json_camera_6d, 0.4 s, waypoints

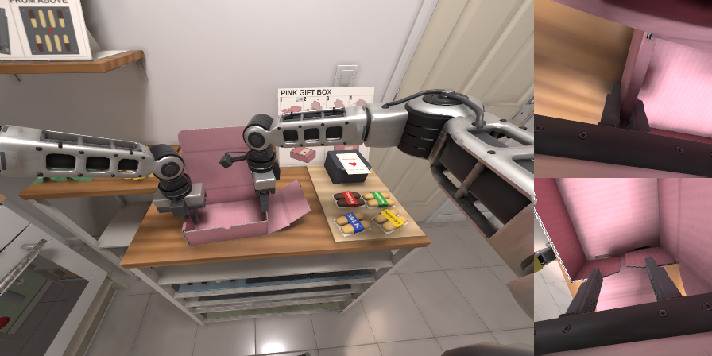R -14 59 513, 0 74 67, -20 -66 73, 59. L -217 121 515, -1 75 67, 98 -11 14, 9. Base. Head -10 42. Camera 465, 0 -74 -67
{"right": {"position": [-0.014, 0.059, 0.513], "rotation": [-0.980, 0.133, -0.146, -0.197, -0.655, 0.729], "gripper": 0.059}, "left": {"position": [-0.217, 0.121, 0.515], "rotation": [-0.175, -0.658, 0.733, 0.984, -0.107, 0.139], "gripper": 0.009}, "base": [0.000, 0.000, 0.000], "head": [-0.174, 0.734]}

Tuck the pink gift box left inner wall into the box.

{"right": {"position": [-0.013, 0.067, 0.520], "rotation": [-0.980, 0.133, -0.146, -0.198, -0.648, 0.736], "gripper": 0.059}, "left": {"position": [-0.218, 0.131, 0.525], "rotation": [-0.175, -0.661, 0.730, 0.985, -0.116, 0.131], "gripper": 0.008}, "base": [0.000, 0.000, 0.000], "head": [-0.173, 0.734]}
